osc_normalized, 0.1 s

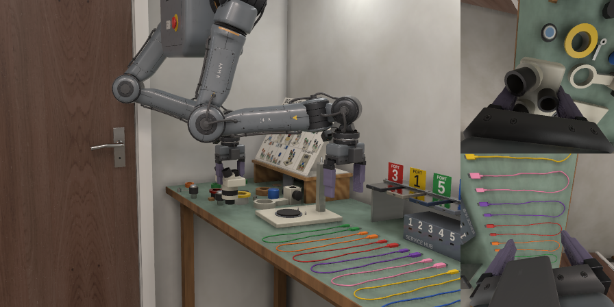R 269 -379 194, 0 0 -100, -96 -27 0, 94. L 157 198 116, 0 0 -100, 100 9 0, 69. Base. Camera -492 -1664 528, 33 93 -16, 94 -33 0

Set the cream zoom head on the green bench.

[0.000, 0.000, 0.000, 0.000, 0.000, 0.000, -1.00, -0.001, -0.001, -0.036, 0.000, 0.000, 0.000, -0.25, 0.000, 0.000, 0.000]
